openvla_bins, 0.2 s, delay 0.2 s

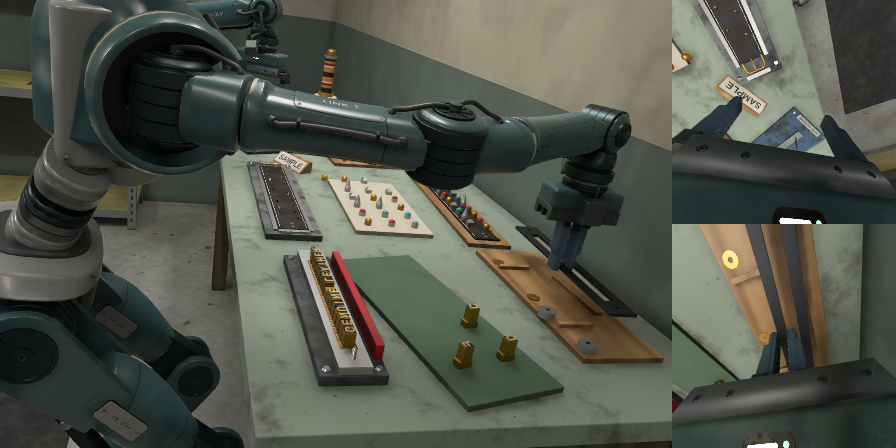R 347 58 910, -14 93 35, 98 8 18, 12. L -180 -270 1345, -15 92 36, -91 -27 32, 110. Base. Camera 1201, 14 -92 -36

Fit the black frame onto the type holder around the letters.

96 125 121 129 127 128 0 128 128 128 128 128 128 255 128 128 128
